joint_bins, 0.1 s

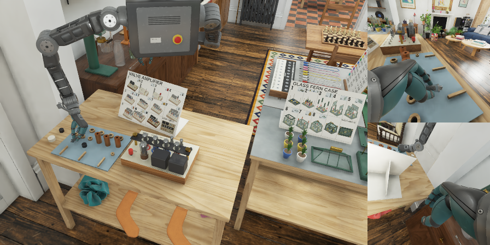R joints 44 22 -73 99 68 -62 -35, 378 76 1054, 0 -1 -100, -17 99 -1, 34, tips 15 22 125, 24 72 126, 7 71 126, -10 40 66. L joints -9 77 -79 86 99 -48 -118, -120 515 864, -48 32 -82, 55 84 1, 5, tips 14 -31 124, 20 -59 126, 6 -44 64, -10 -42 57. Torso joints 596. Base. Camera -1348 141 1936, 76 -15 -63, -17 -98 3

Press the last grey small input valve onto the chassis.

128 128 128 128 128 128 128 90 128 128 128 128 128 128 128 128 128 128 128 128 126 141 127 146 124 133 132 0 129 128 128 128 128 128 128 127 128 128 127 127 128 128 128 128
